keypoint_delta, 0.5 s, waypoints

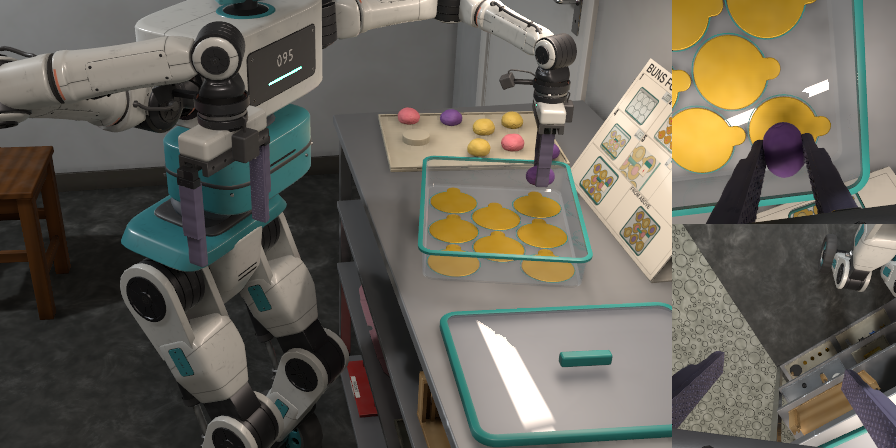R -145 630 1085, 0 100 0, 53 0 85, 128. L 410 825 1652, 0 100 1, 9 -1 100, 39. Base. Camera 901, 0 49 87, 100 0 0

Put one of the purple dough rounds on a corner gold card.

R501501499 L502548500500500496500500504 B499500500
